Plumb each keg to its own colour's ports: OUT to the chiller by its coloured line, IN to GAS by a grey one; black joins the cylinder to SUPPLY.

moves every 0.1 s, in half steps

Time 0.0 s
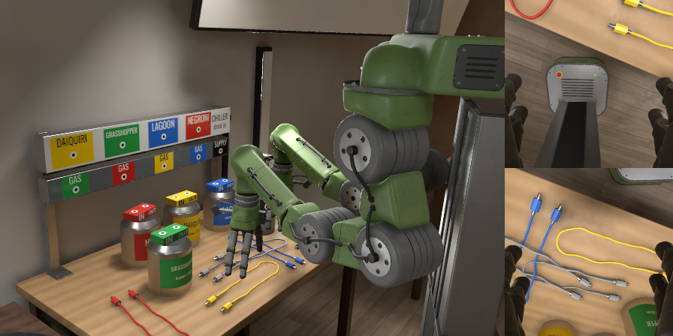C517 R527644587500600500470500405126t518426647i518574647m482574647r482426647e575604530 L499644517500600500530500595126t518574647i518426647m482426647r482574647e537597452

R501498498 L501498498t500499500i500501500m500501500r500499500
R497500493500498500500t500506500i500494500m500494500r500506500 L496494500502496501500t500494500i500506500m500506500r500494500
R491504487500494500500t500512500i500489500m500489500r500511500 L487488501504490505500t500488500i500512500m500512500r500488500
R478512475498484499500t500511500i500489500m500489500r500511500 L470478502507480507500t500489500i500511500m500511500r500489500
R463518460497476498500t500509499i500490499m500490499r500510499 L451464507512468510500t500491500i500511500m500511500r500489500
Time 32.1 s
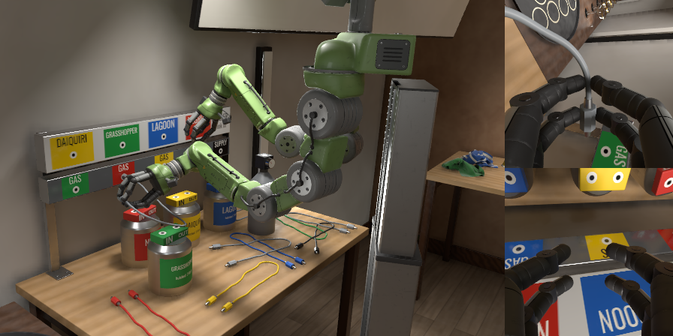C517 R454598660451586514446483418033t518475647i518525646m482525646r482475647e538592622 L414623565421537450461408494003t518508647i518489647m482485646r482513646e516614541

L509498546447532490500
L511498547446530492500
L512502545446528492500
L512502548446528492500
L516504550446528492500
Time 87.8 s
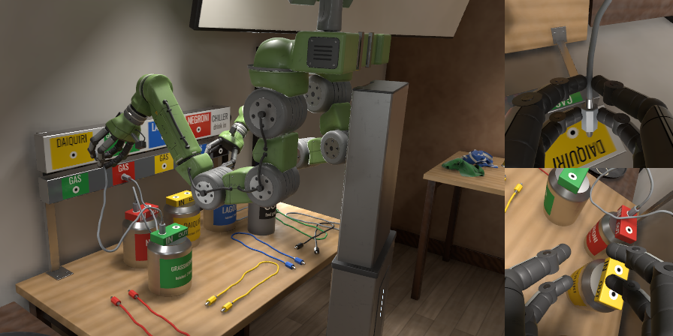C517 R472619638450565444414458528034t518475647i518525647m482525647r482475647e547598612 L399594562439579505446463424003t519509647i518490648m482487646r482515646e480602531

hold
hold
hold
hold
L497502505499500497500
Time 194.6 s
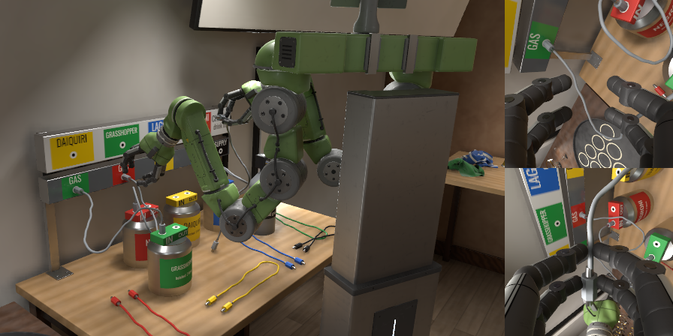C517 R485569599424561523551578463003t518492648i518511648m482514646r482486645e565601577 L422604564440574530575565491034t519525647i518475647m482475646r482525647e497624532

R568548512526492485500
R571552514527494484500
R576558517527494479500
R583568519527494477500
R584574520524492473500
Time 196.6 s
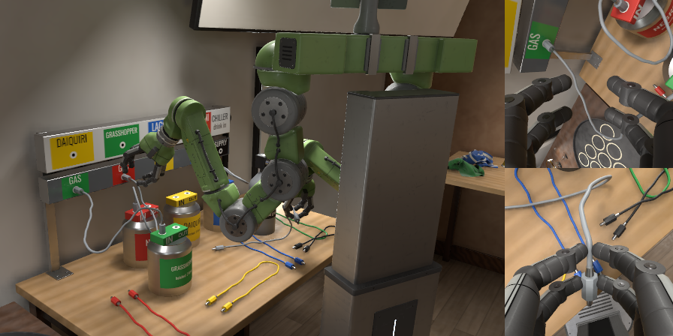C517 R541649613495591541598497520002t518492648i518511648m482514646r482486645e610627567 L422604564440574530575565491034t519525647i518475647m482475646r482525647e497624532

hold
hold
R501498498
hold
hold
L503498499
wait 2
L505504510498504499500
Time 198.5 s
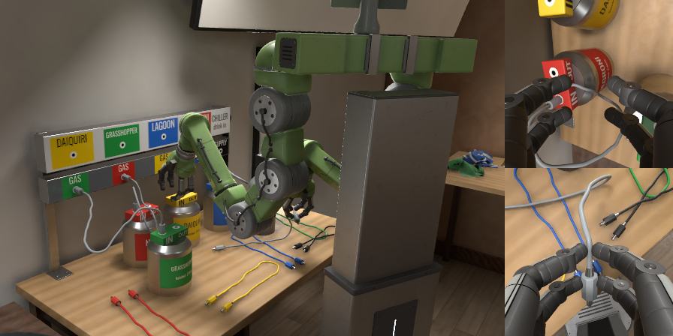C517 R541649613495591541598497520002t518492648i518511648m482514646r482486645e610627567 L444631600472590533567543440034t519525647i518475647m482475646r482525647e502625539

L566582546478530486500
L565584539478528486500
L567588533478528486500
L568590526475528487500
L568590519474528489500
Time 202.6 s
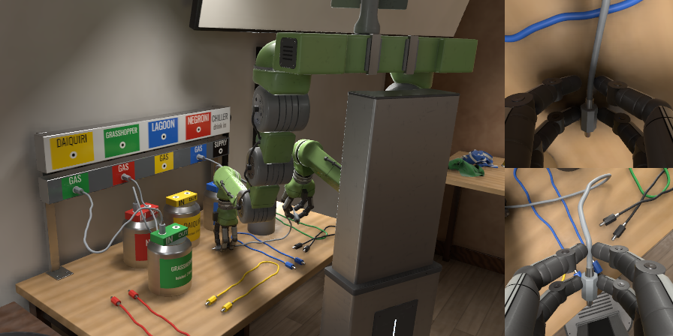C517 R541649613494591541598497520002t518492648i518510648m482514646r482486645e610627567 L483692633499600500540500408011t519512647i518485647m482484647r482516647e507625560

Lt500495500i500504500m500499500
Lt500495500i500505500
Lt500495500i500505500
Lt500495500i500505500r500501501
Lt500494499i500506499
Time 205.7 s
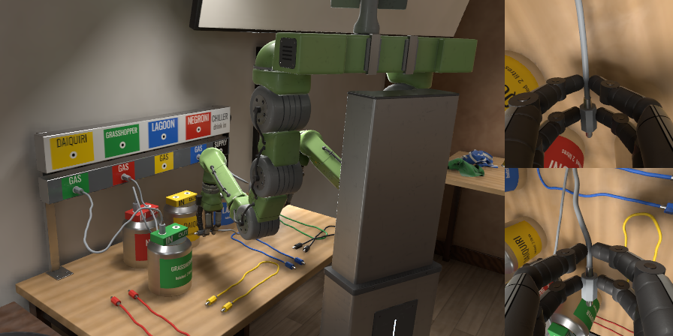C517 R519644613456589513564542435002t518492648i518510648m482514646r482486645e605626569 L468667613493599510543512411003t519506648i518488648m482486646r482514646e508629543

R460474508463544533500e486504510 L463438484515494510500e498496496
R460472508461544532500 L463440484515494510500e501494484
R461470509459542531500 L464438482516494512500e499494487
R463470510456542532500 L464436482516494512500
R465472511455540531500 L467436481514496511500
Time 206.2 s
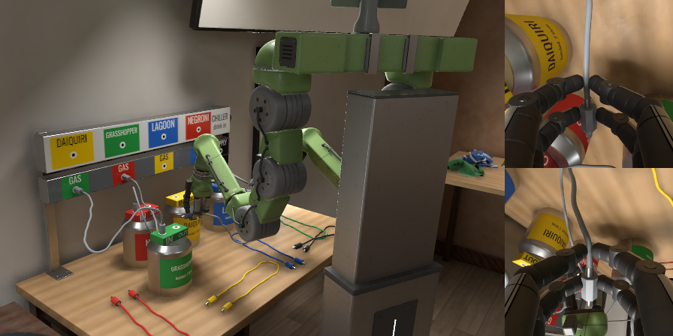C517 R508636616435576503521521405002t518492648i518510648m482514646r482486645e602626572 L458650609482595524546529416003t519506648i518488648m482486646r482514646e507628539

R464470513454538528500 L467434484513496513500
R464472513451538526500 L469434485512496515500
R464474513449536525500 L471434486512498515500
R465478511447534524500 L471434489512500515500
R468480510447532524500 L473432490511500516500
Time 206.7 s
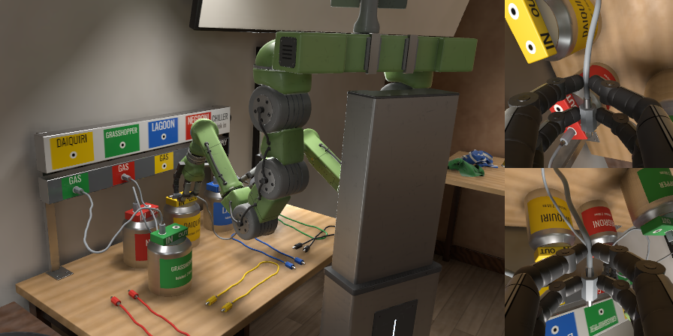C517 R497629619419559496487475404002t518492648i518510648m482514646r482486645e599625575 L449633606470589534542545421003t519506648i518488648m482486646r482514646e506626539

R468482510446530523500 L473432490509502515500
R468486510442528520500 L474432489508504517500
R468488510442528518500 L478438475507502516500
R468488510442526518500 L482442461505500518500
R468488510440524517500 L487450445504498517500
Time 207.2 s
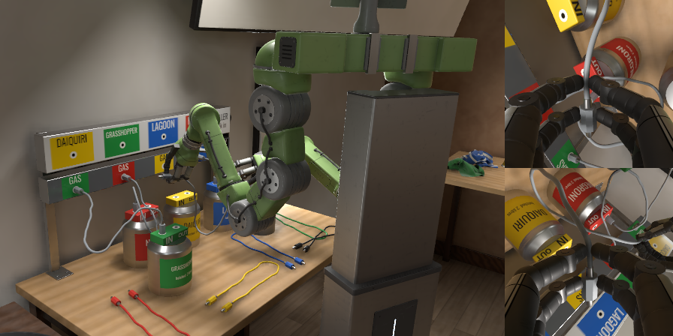C517 R487625622409540491474427437002t518492648i518510648m482514646r482486645e597625577 L442616600457581541533556424003t519506648i518488648m482486646r482514646e503624539

R468486513440524517500 L493458439501498513500
R468486513438522516500 L499468441500498512500
R468490513438522516500 L503476446499496509500
R469492516438520513500 L504484460499496506500
R469492516438518513500 L504490474
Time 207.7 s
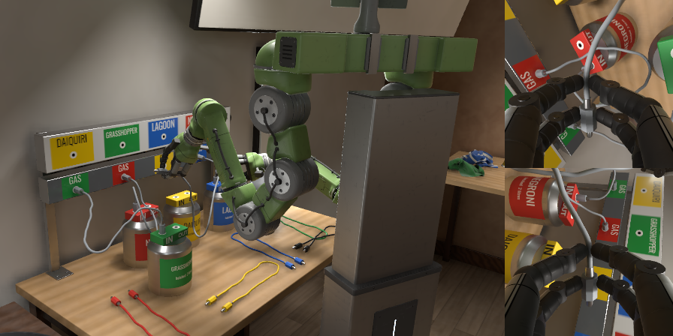C517 R478622626403522491478403493002t518492648i518510648m482514646r482486645e594625580 L442609587450577540530558425003t519506648i518488648m482486646r482514646e507624534

R469492516438518513500 L503496488
R469496516436518512500
R469496516436516512500 L501498498
R468498513436514512500
R466502512436514512500
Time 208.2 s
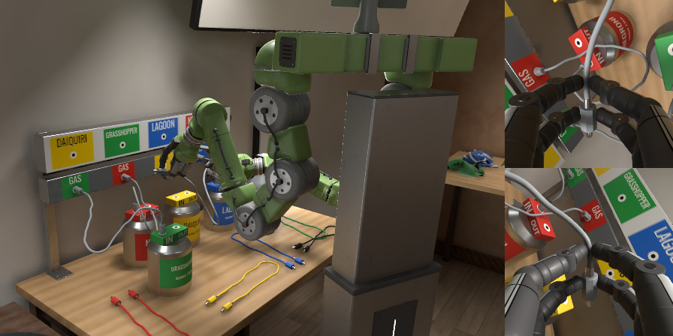C517 R468621631400508497491415553002t518492648i518510648m482514646r482486645e590624583 L441609586450577539530558424003t519506648i518488648m482486646r482514646e507623533

R468504510435514509500
R468506510435514509500 L503498499
R466510512435514509500
R465514514435514509500
R467518515435514506500
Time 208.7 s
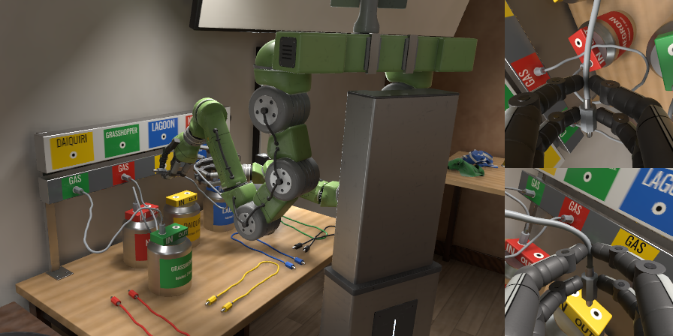C517 R458624635400501507506461592002t518492648i518510648m482514646r482486645e584622585 L441609586450577539530558424003t519506648i518488648m482486646r482514646e507623533

R463524514435514506500
R457526516439514507500
R442526513459510505500
R430522513479506503500
R440514509493502500500
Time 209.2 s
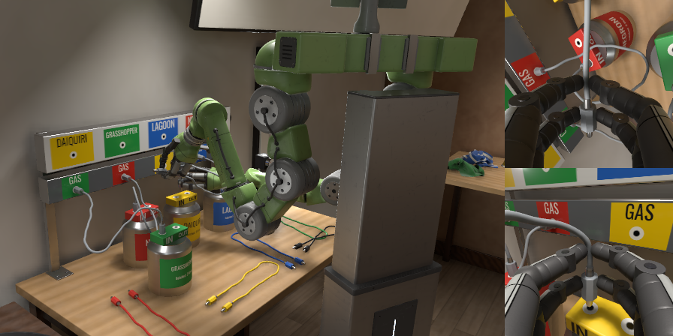C517 R443630639401501515515500599002t518492648i518510648m482514646r482486645e572619590 L441609586450577539530558424003t519506648i518488648m482486646r482514646e507623533

R461506506
R484500499501500498500
hold
R506496499
hold
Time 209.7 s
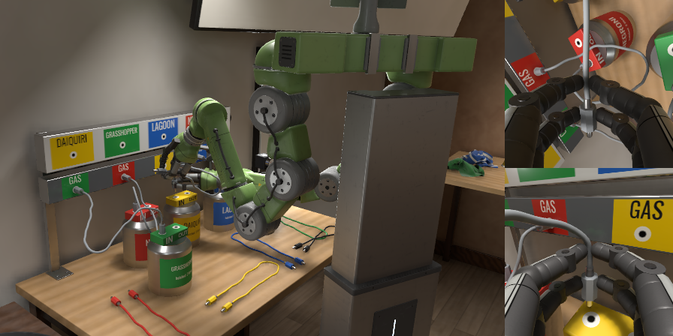C517 R439631639401502514514500599002t518492648i518510648m482514646r482486645e567617592 L442609586450577539530558424003t519506648i518488648m482486646r482514646e507623533

hold
hold
hold
hold
hold
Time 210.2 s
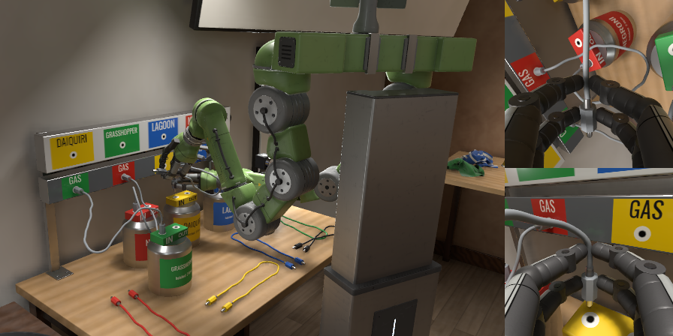C517 R439631640401502514514500599002t518492648i518510648m482514646r482486645e567617592 L441609586450577539530558424003t519506648i518488648m482486646r482514646e507623533

R507504497503502502500
R509510496505502503500t500530482i500460473m500465479r500533481
R508514498505500503500t500540470i500448454m500452462r500546464
R506516499t500541469i500447453m500451461r500547463
R503514499i500447452m500451460
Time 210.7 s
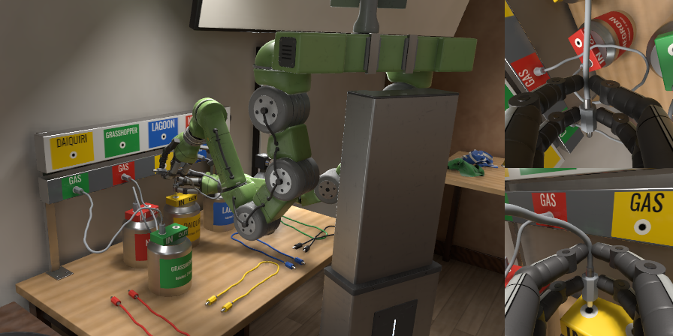C517 R440635639401499515515497599002t518493647i518510648m482514646r482488645e567619591 L441609586450577539530558424003t519506648i518488648m482486646r482514646e507623533

R503512499
R503510499
R504512498
R504512498
R503510499
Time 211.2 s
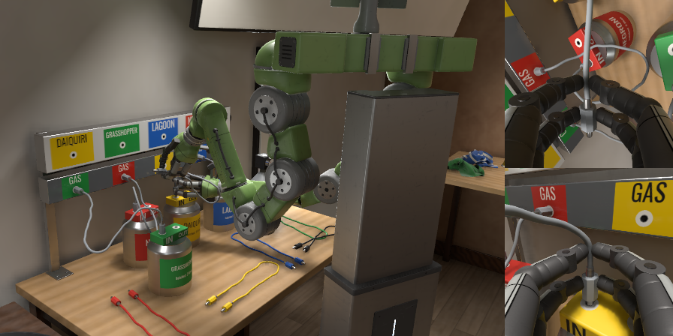C517 R440637639401499515515497599002t518493647i518510648m482514646r482488645e567619592 L441609586450577539530558424003t519506648i518488648m482486646r482514646e507623533

R503510499
hold
hold
hold
R506510499
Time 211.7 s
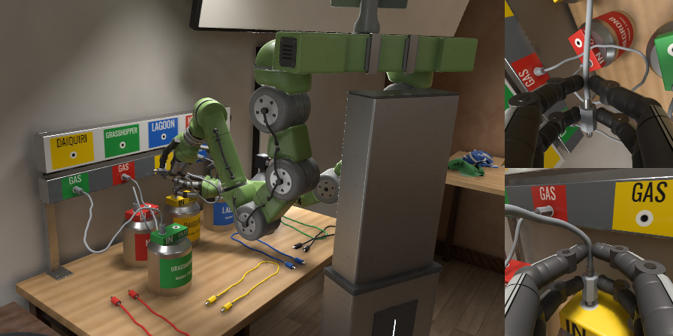C517 R440637639401499515515497599002t518493647i518510648m482514646r482488645e566619592 L441609586450577539530558424003t519506648i518488648m482486646r482514646e507623533

R507512497
hold
R502514497
hold
R501514498
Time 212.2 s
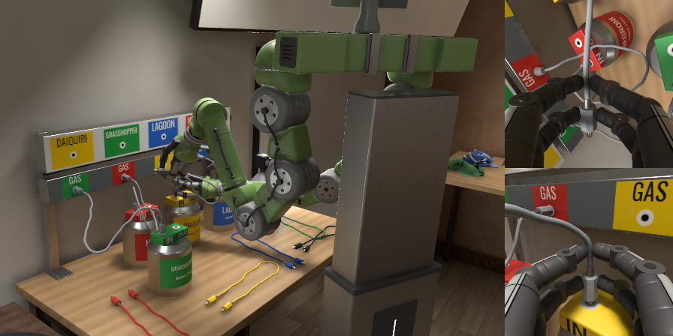C517 R440638639401498515515496599002t518493647i518510648m482514646r482488645e566619592 L442609586450577539530558424003t519506648i518488648m482486646r482514646e507623533

R502514501
R503512502
R503508502
R506510501
R507510500
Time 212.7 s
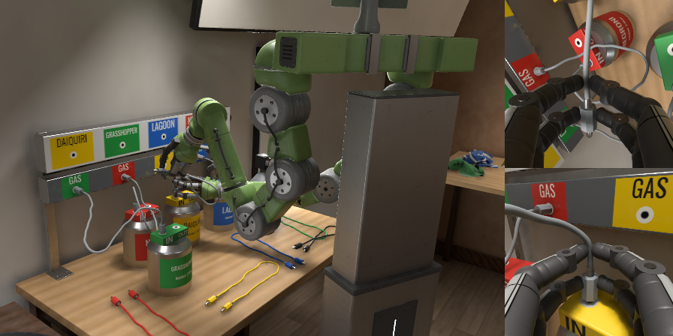C517 R440638639401499515515497599002t518493647i518510648m482514646r482488645e566618592 L441609585450577539530558424003t519506648i518488648m482486646r482514646e507623533

R508510498
R504512498
hold
hold
hold
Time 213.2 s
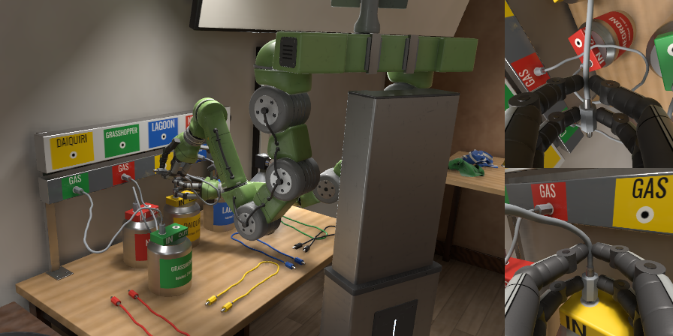C517 R440639639401498515515497599002t518493647i518510648m482514646r482488645e566619592 L442609586450577539530558424003t519506648i518488648m482486646r482514646e507623533

R503512499
R503520499
R504530498
R506538499
R506544499
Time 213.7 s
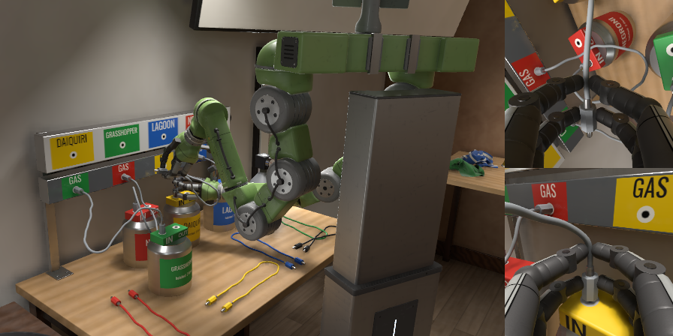C517 R440639639401497515515496599002t518493647i518510648m482514646r482488645e565618593 L442608585450577539530558425003t519506648i518488648m482486646r482514646e507623533

R506548499
R506548499m500451461
R501546498
R499550497 L493504503500500500500
R496552495
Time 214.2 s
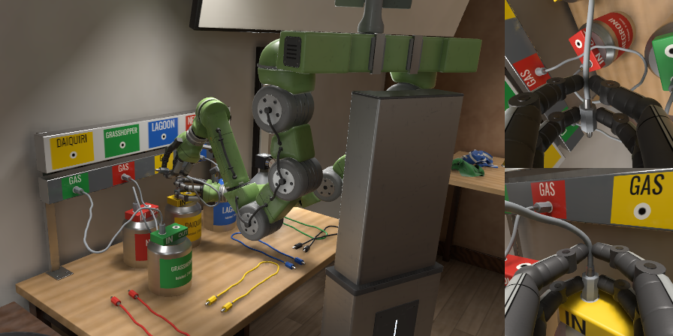C517 R441640640401496515515496599002t518493647i518510648m482514646r482488644e564618594 L443608585449576539530559425003t519506648i518488648m482486646r482514646e507624533

R496554495
hold
hold
R495534497t500538472i500449456m500453465r500544468
R495516497t500535475i500452461m500456469r500540472
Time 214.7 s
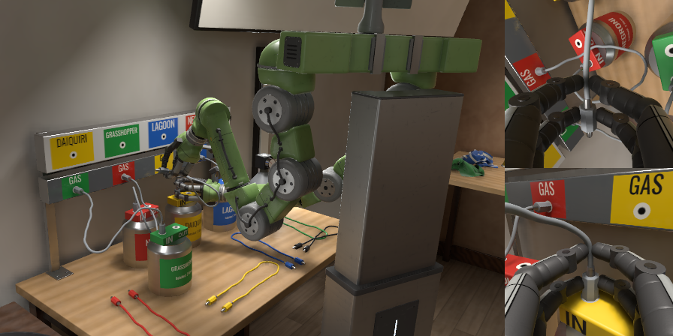C517 R441640640401497515516496599002t518493647i518510648m482514646r482488644e564618593 L443608585449576539530559425003t519506648i518488648m482486646r482514646e507624533

R493512496t500526483i500462474m500465479r500531482
Rt500505495i500487492m500487494r500510496
Rt500489499i500507498m500504500r500494502
Rt500487500i500511499m500506501r500491502
Rt500486501i500513501m500505502r500490503
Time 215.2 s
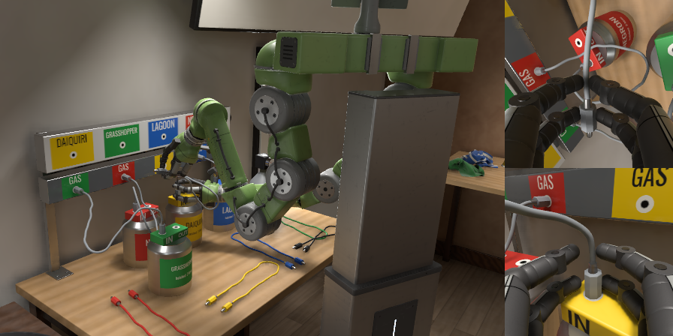C517 R440642640401500515515497599020t518481646i518517646m482520646r482482646e566619593 L441609586449577539530558424003t519506648i518488648m482486646r482514646e507624533

Rt500495500m500503501r500495501
Ri500502500m500501500
Rt500502500i500499500m500499500r500501500
hold
Rm500499500
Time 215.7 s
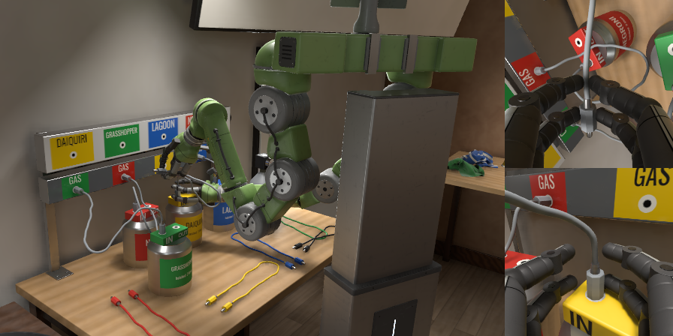C517 R440642639401499515515497599025t518480646i518521646m482522647r482479647e565619592 L442609585449577539530558425003t519506648i518488648m482486646r482514646e507624533

Rm500499499
hold
hold
hold
R506496499
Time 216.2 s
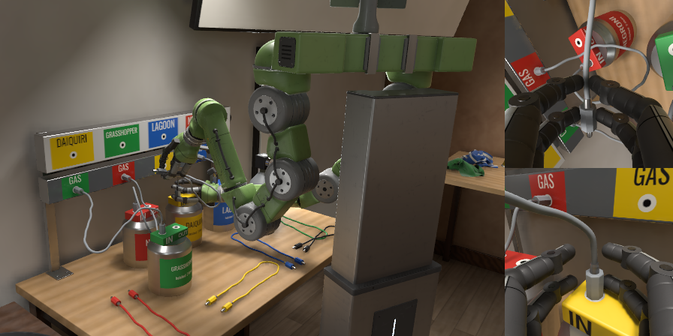C517 R440642639401499515515497599025t518480646i518521646m482521647r482480647e565619592 L441609586449577539530558425003t519506648i518488648m482486646r482514646e507624533

R507496497
Rm500499500
L503498499
R503498499
Rm500498500
Rt500499500m500499500r500499500
R508498498t500495500i500504500m500503500r500495500
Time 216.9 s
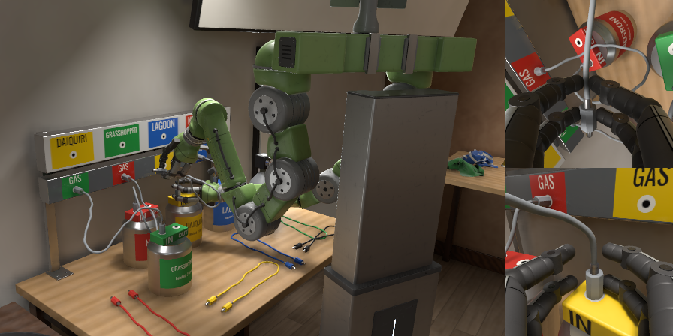C517 R440642639401499515515497599026t518479647i518521646m482521647r482479647e566619592 L441609586449577539530558425003t519506648i518488648m482486646r482514646e507624533

R514496497m500504500
R522496495
R532494494
R545490493
R552480492
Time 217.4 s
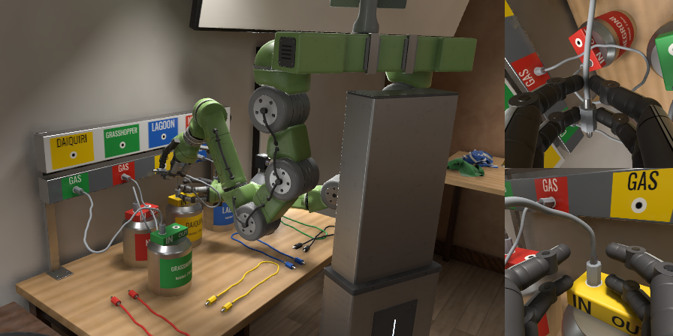C517 R447641638401500515515497599034t518475647i518525647m482525647r482475647e573622589 L441609586449577539530558425003t519506648i518487648m482486646r482514646e507624533

R559472492
R566464492
R572464491
R577468490
R582472490
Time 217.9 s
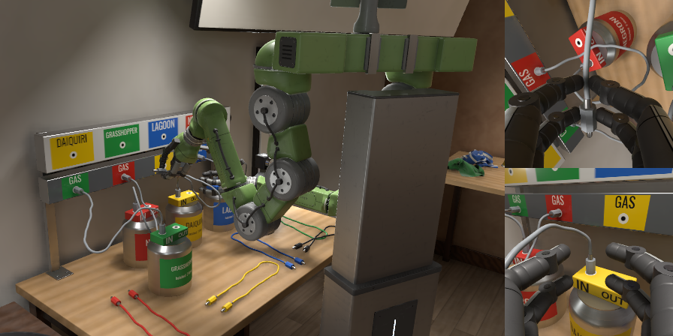C517 R467632636401500515515497599034t518475647i518525647m482525647r482475647e589626581 L441609586449577539530558425003t519506648i518487648m482486646r482514646e507624533

R584472491
R580470493
R573468496
R567468499
R559470499
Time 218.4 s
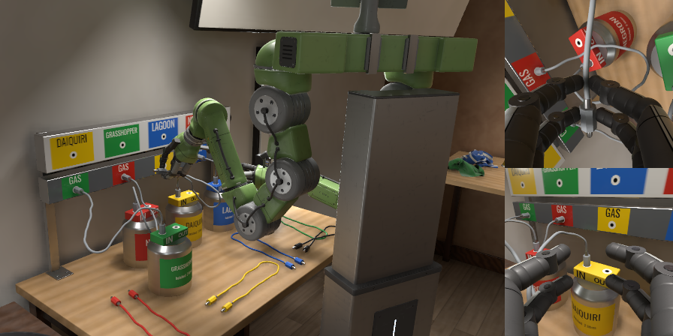C517 R485625635401500515515497599034t518475647i518525647m482525647r482475647e602627572 L442609586449577539530558425003t519506648i518487648m482486646r482514646e507624533

R551474501
R542480501
R532484499
R520488498
R512494500
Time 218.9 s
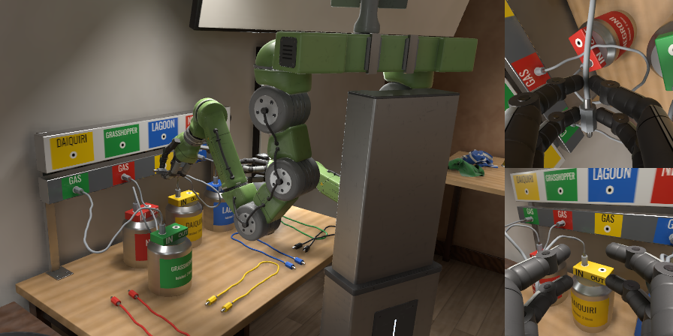C517 R495620636401500515515497599034t518475647i518525647m482525647r482475647e607626568 L441609586449577539530558425003t519506648i518487648m482486646r482514646e507624533

R506498499
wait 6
R501498498
hold
hold
R502500497
R504502493499496497500
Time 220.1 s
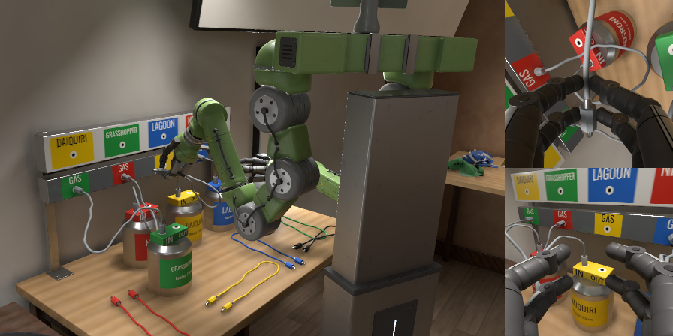C517 R495621635401500515515497599034t518475647i518525647m482525647r482475647e607626567 L441609586449577539530558424003t519506648i518487648m482486646r482514646e507624533

R510504488499490497500
R518506478499484494500
R524508473500476493500
R527510468498472492500
R528512466498470492500
